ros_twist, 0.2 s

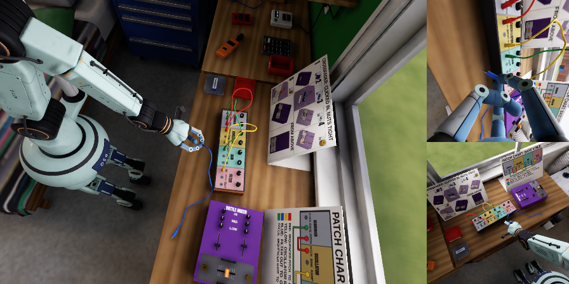R 489 66 1006, 70 7 -71, 61 -57 55, 13, tips 0 27 99, 7 3 146, -7 5 146. Base. Camera 555 -274 1759, -1 43 -90, 98 17 6

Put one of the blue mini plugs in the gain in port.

twist: {linear: {x: 0.121, y: -0.087, z: 0.019}, angular: {x: -0.92, y: -0.86, z: 0.66}}
gripper: {position: 0.009}
thumb: {thumb_x: 0.000, thumb_y: 0.000, thumb_z: 0.000}
index: {index_x: 0.000, index_y: 0.000, index_z: 0.000}
middle: {middle_x: 0.000, middle_y: 0.000, middle_z: 0.000}
cmd_vel: {linear: {x: 0.000, y: 0.000}, angular: {z: 0.00}}
